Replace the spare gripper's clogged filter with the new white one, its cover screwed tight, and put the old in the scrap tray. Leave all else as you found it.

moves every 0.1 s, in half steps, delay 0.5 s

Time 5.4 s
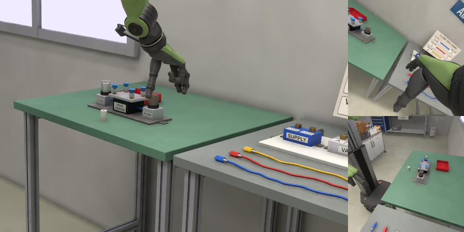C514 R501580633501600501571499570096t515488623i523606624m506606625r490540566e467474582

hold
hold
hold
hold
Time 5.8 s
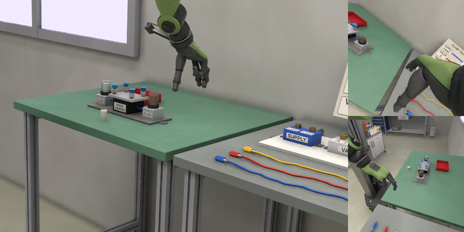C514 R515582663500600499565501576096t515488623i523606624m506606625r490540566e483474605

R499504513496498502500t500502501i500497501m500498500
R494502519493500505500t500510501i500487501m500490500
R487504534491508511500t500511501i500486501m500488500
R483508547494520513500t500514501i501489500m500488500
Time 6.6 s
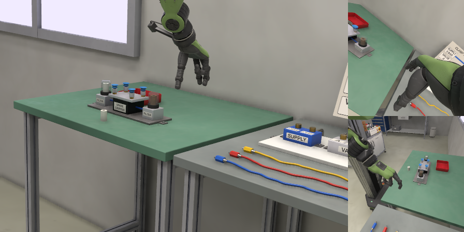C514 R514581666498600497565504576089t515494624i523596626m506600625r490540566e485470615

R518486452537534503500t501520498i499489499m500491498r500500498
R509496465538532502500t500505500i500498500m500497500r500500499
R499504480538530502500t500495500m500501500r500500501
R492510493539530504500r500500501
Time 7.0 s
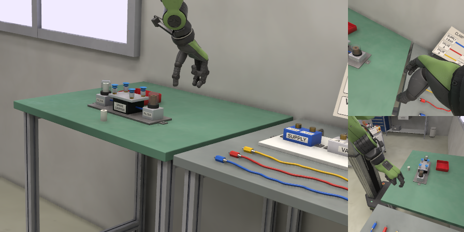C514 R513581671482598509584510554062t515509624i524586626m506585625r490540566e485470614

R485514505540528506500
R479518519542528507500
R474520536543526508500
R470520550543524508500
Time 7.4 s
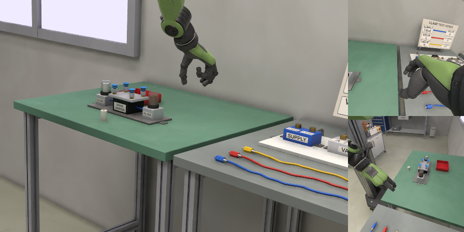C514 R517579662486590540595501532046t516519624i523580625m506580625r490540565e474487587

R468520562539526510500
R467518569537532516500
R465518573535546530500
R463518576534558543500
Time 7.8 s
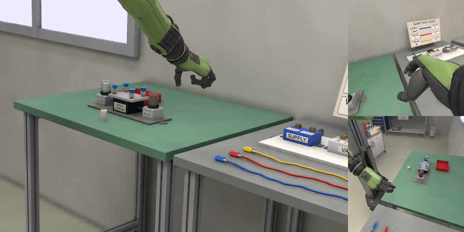C514 R514582666493574567599499511058t515510624i524583626m506584625r490540566e458514576

R461518575531562553500
R461516572525564559500
R465514568517562563500
R468512567509556563500
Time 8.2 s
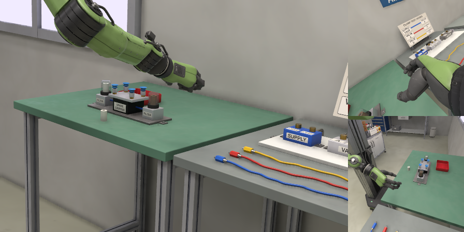C514 R508585680504551586599509490058t515510624i524583626m506584625r490540566e440542584

R469510569502552565500
R468510570498550567500
R470510574489550570500
R470510580482548569500
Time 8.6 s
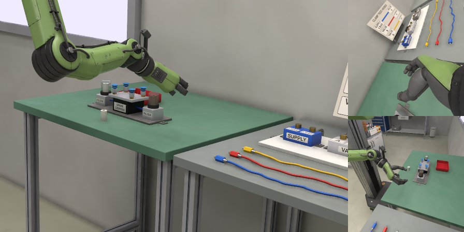C514 R501588695527539588573551455058t515510624i524583626m506584625r490540566e426563608

R469508584478542565500
R468508583476536556500
R474506567483526538500
R480504544489516522500
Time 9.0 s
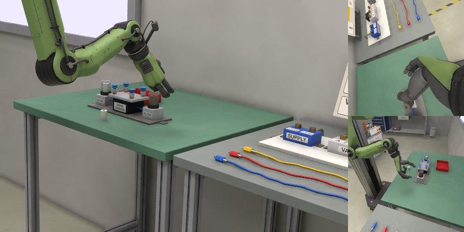C514 R495590710538554575520575437058t515510624i524583626m506584625r490540566e427567641

R489502519495508509500
hold
R499500502500500500500
hold
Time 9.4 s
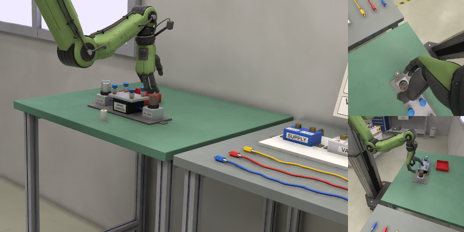C514 R488593727528579555468561428058t515510624i524583626m506584625r490540566e435557670

hold
R502512501
R502524501
R502536501
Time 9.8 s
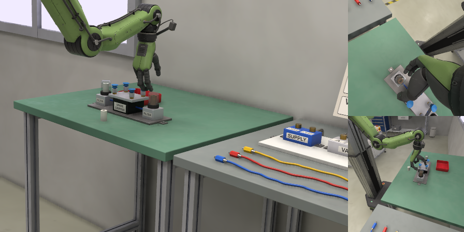C514 R486593730526582550460557428058t515510624i524583626m506584625r490540566e436555674

R502544504500500500500
R502548507
R503546508
R503536508
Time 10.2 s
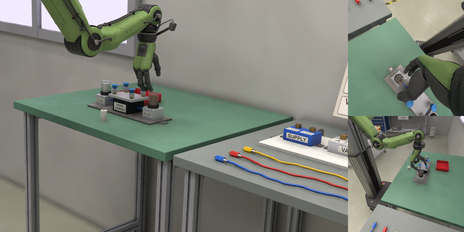C514 R486595731526582550460557428058t515510624i524583626m506584625r490540566e436555674

R502524504
hold
R500504500
hold
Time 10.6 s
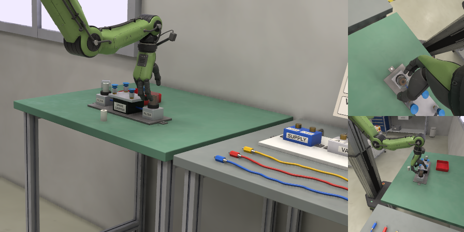C514 R487605732526583550460556428058t515510624i524583626m506584625r490540566e436555674

hold
R498498499t500506500i500496500m500496500
R497496495501500498500t500507500i500495500m500495500
hold
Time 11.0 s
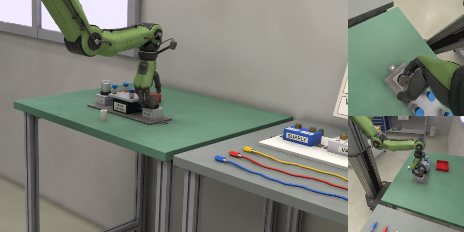C514 R487609732526582550460557428058t515510624i524583626m506584625r490540566e436554674

R498498499t500504500i500501500m500495500
Rt500504500m500496500
Rt500499500i500499500m501500500
Rt500509499i499493499m500496499r500500499
Rt501519496i499488498m500491498r500500497
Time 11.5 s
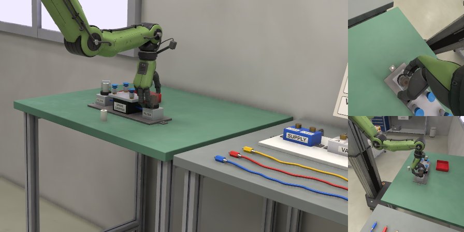C514 R487609732526582551460557428049t515515624i524579626m506580625r490540566e435555673

R500500500500498500500t502527493i499486497m499486496
R500500500500484500500i499488498r500500497
R503500500501466498500t501526493i499488498m500483496r500500497
R506500500503442497500m500484496
R508502499503420497500t498525493r500500497
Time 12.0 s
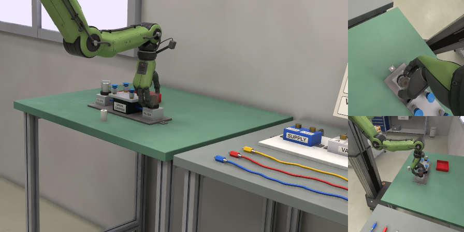C514 R487608732526582551460557428045t515518624i524577625m506579625r490540565e435555673

R510502501503408497500t495525493
R510504504504404495500t493526493r500501497
R510504506504402495500
R506504508503402497500t493526493r500501498
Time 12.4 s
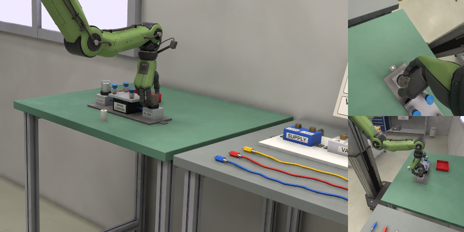C514 R487608732517583554473556422041t519520624i523575625m505577625r490540561e436555673

R502502510503404497500i499492499m502487497r500501498
R499502510503406497500
R498502511501406498500
R496502510500404500500
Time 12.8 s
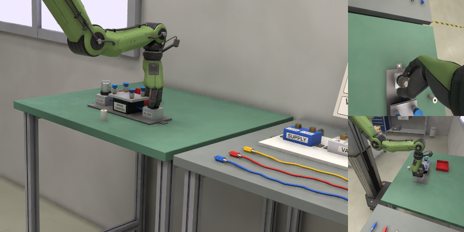C514 R488608732480583553527556422040t519519624i523573624m505576625r490541558e440553672

R496504510500404500500
R496504510499406502500
R494504510499406502500
R494504510499404502500
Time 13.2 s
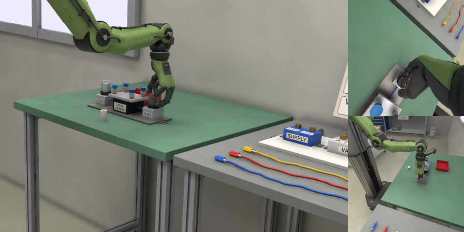C514 R488608732452583528572556458040t516518625i524572625m506576625r490542556e444550674

R492504509497404503500
R491504508496406502500
R489504506496406502500t496528492r500501500
R489504504495404503500
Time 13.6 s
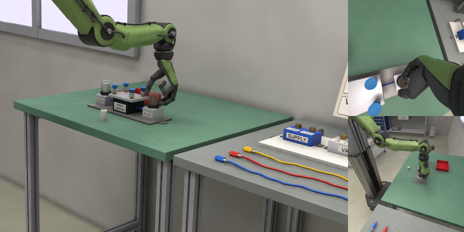C514 R488608733446583490582555514040t517518625i524572625m507576625r490542556e446546678

R490504502495406503500
R492504501495410503500
R494504498495428503500
R497504497496452502500
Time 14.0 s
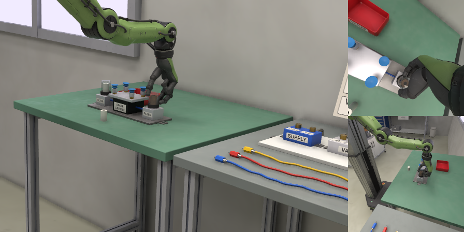C514 R488608733466584457555555563040t516518624i524572625m507576625r490542556e446542683

R503504497496476502500
R505504497
R504504498
hold
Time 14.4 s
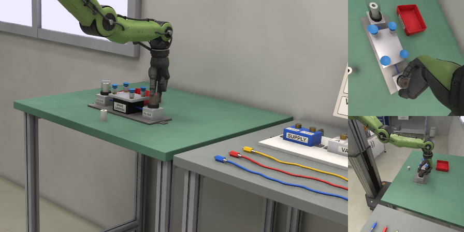C514 R487608733500583444504556583041t515518624i524572625m506576625r490543556e444541685

R507504498496500502500t500521495i499496499m500490497
Rt501508499i500499500m500497499
Rt501500500i500501500m500501500
Rt501499500i500503500m500503500
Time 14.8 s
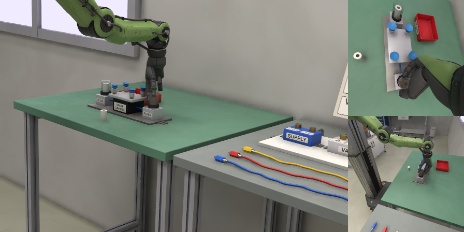C514 R486608733509583445491556582041t514518624i524571625m506576625r490543556e443542685

Rt500498500i500505500m500505501
Rt500498500i500506501m500506501
Rt500496500i500509501m500505501r500498504
Rt501497500m500502500r500499505
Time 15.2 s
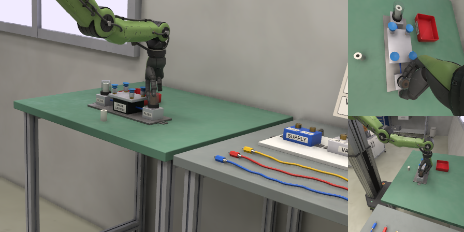C514 R486608734509583444490556582042t513516624i524571625m506575624r490543556e444542686

Rt501499500i500504500r500499505
R500500497r500499506
R501500498500504500500
R501500498500520500500r500499504
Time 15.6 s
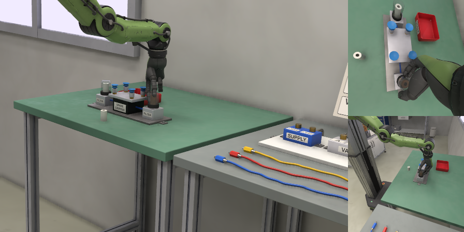C514 R487608734509582443490557581051t514513624i524576625m506581625r490543556e444541686

R504498501500540500500
R506500500500572500500
R510500498501598498500
R510500495503612500500
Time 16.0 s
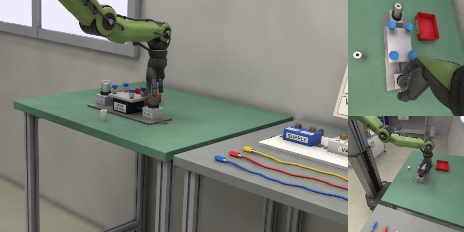C514 R487608733508582443491557581056t515511624i524582626m506582625r490541563e444541686

R508500494503616500500
R508500491503618500500
R505500488502618501500
R504500490502618501500
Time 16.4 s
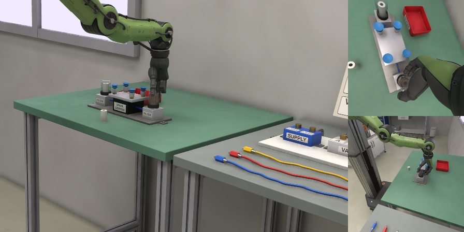C514 R487608733486582444523557579055t515511624i524582626m506582625r490540566e446540685

R501500490503616500500
R499500489503616500500
R496500489502616501500
R495500490500618503500
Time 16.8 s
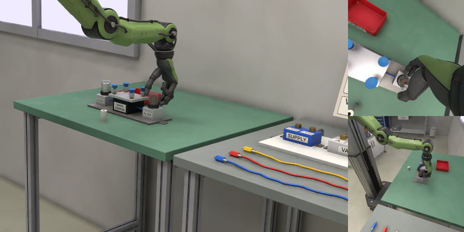C514 R488608733450583475575556535055t515511624i524582626m506582625r490540566e446545679

R491500492500618503500
R491500495502618501500
R490502496500616503500
R490500499500616503500
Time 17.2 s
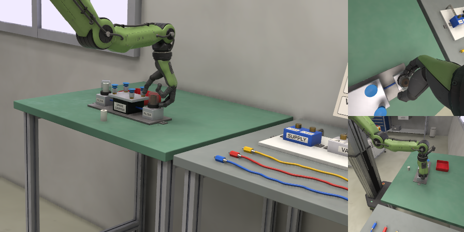C514 R488608732449583523576556467055t515511624i524582626m506582625r490540566e442551673

R489500501500610503500
R493500502500586503500
R496500502499560502500
R499500502500530500500
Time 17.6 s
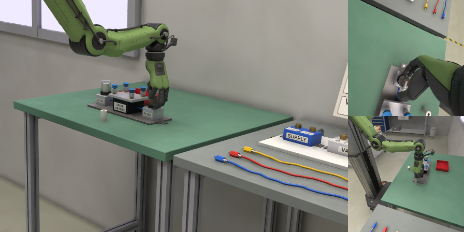C514 R487608732483582555524557422055t515511624i524582626m506582625r490540566e438555671

R499500502500510500500
hold
hold
Rt500504500i500496500m500496500
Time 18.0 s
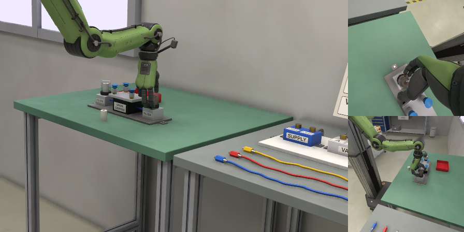C514 R487608732522582553466557425055t515511624i524582626m506582625r490540566e435555673

Rt500505500i500495500m500495500
Rt500505500i500495500m500495500
Rt500504500i499500500m500501500
Rt500504500m500501500
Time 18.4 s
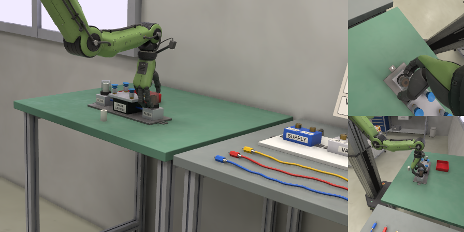C514 R487608732526582551460557428055t515511624i524582626m506582625r490540566e435555674

Rt500504500
Rt500504500
Rt500502499i500497499m500497499
Rt500506499i500495499m500495499r500500498
Rt501510498i500493499m500493498r500500497
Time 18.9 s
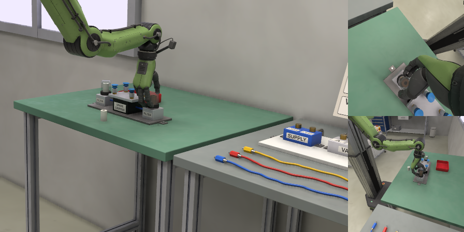C514 R487608732526582551460557428048t515517625i524580626m506580625r490540566e435555674

R500500500500498500500m500494499
R501498498500482500500t501510499m500493499r500500497
R504498498501462498500r500500497
R507500498501434498500
R508500499503412497500t500510498r500500497
R510500501501400496500
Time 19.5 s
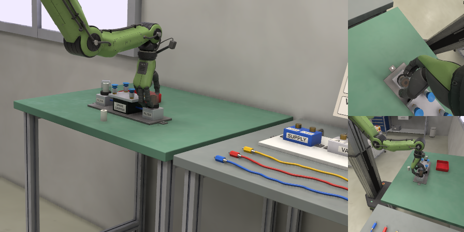C514 R487608732526582551460557428045t515519624i524579625m506580625r490540563e435555674

R511500502500396497500i499495500r500501497
R509500505500394497500
R508498507500394497500
R506498508500396497500r500501499
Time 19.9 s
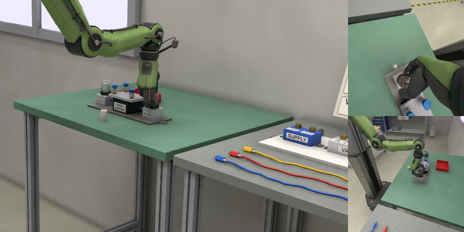C514 R487608732502582557495557418044t516519624i524578625m506580625r490540560e437555672

R505500510500396497500
R504500511498396499500
R499498513498394499500i499497500r500501499
R498498514500394500500
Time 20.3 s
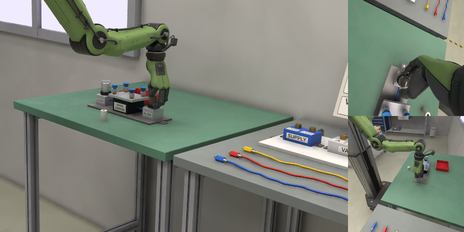C514 R487608732462582542555557438044t515519624i524577625m506579625r490541557e441553672

R497500513499394502500
R495500512497396500500
R492500512499396502500t497512498m500496499
R491500511499394502500
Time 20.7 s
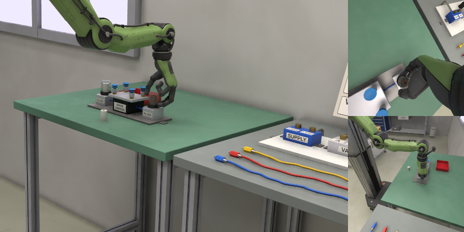C514 R488608732444583504583556493044t516518624i524577625m506578625r490542556e445548676

R489500509499394502500
R488500505499396502500
R489500504499402502500
R490502502497422503500
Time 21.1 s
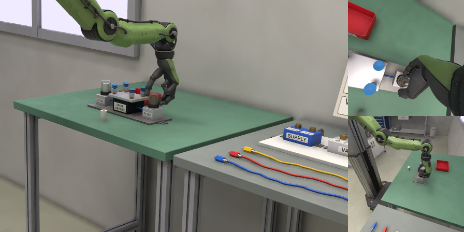C514 R488608733458583463564556552044t517519624i523577626m506578625r490543556e447543682

R494502500497446503500t497510498i500496499m501495499
R497502500499472502500
hold
hold
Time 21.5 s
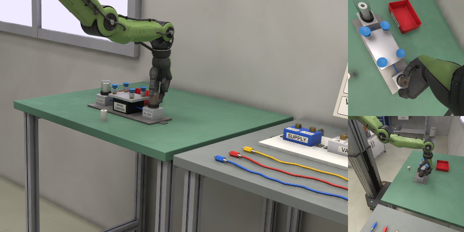C514 R487608733495583444512556582043t516519624i523578626m506578625r490543556e445541685

hold
R501500498t499506499i500499500m500498500
R501500498497502500500t501500500i500501500m500500501
R501500498497504500500t500499500i500502500m500502500
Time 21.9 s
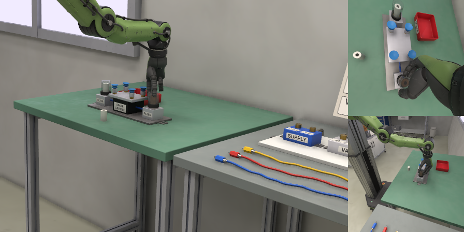C514 R487608733509582444491557582044t515518624i524577625m506578625r490543556e444542685

R503500497499506502500t500498500i500503500m500503500
R504500498499518502500t500497500i500504500m500505500
R506500500500538500500m500502500
R508498499500570500500t500497500
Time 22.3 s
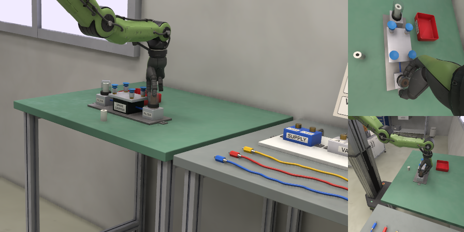C514 R487608733509582444491557582045t514517624i524577625m506578625r490543556e444542685

R510498498500598500500t501498500r500498505
R510500495503612500500r500499505
R507502492503616500500r500499505
R508500491503616500500t500499500r500499505
